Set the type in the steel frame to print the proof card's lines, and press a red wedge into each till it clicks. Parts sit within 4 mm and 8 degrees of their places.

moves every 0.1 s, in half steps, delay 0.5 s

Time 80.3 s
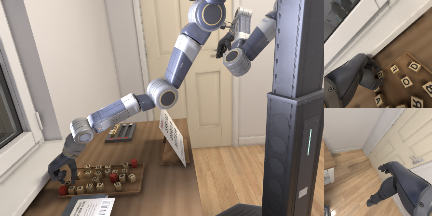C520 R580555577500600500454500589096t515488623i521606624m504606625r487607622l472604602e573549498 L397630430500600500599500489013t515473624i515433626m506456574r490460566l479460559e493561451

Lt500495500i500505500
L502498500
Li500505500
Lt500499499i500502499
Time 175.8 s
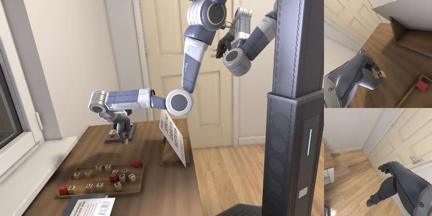C520 R580555577500600500454500589096t515488623i521606624m504606625r487607622l472604602e573549498 L445617485495600499477498403006t515470624i516440626m506456565r490459557l478460552e512569443

L497498595507430507500e519504526
L496498589509434507500e507502531
L498500585509438507500e491500537
L498500583507440505500e480496544
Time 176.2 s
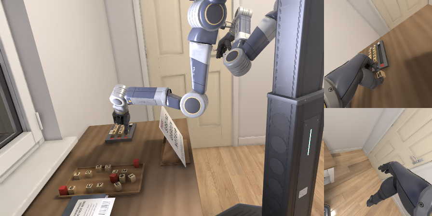C520 R580555577500600500454500589096t515488623i521606624m504606625r487607622l472604602e573549498 L443617507492600499536502407007t515470624i516440626m506455563r490458556l478459551e523573451

L495500581507440505500e471492557
L496506585509436507500e469486577
L498514589509434507500e465476596
L501524570509446505500
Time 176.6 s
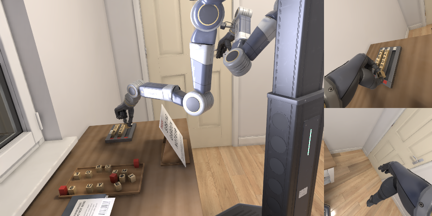C520 R580555577500600500454500589096t515488623i521606624m504606625r487607622l472604602e573549498 L442617526490599500577508437007t515470624i516440626m506455562r490458556l478458551e525574457

L502532538506462503500
L503524512504480502500
hold
hold
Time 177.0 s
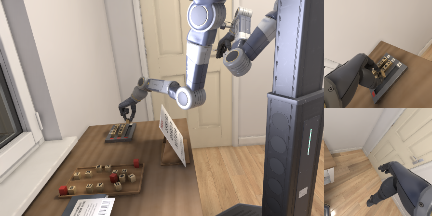C520 R580555577500600500454500589096t515488623i521606624m504606625r487607622l472604602e573549498 L440618542487599500596513473007t515470624i516440626m506455562r490458556l478458551e520572468

L502498500
hold
hold
L500502500500498502500
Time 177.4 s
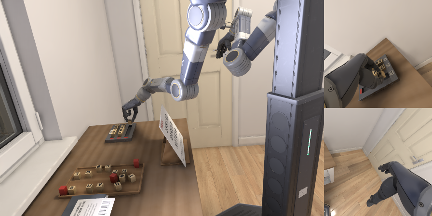C520 R580555577500600500454500589096t515488623i521606624m504606625r487607622l472604602e573549498 L440624550485599500599515497007t515470624i516440626m506455562r490458556l478458551e515568481

L500506500500496502500
L500508500500496500500
L500508500502496500500
L500508502
